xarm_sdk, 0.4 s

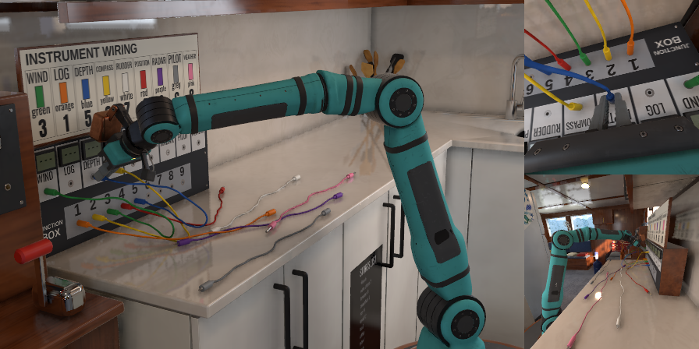R 807 463 158, 78 -5 -63, 7 100 0, 12. Camera -210 1647 541, 44 -86 -25, -89 -45 -2
arm.set_servo_cartesian([807.2, 463.5, 158.1, 179.6, 51.1, 175.9])
arm.set_gripper_position(95)

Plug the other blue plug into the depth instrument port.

arm.set_servo_cartesian([818.8, 463.4, 158.0, 179.5, 51.7, 176.0])
arm.set_gripper_position(2)
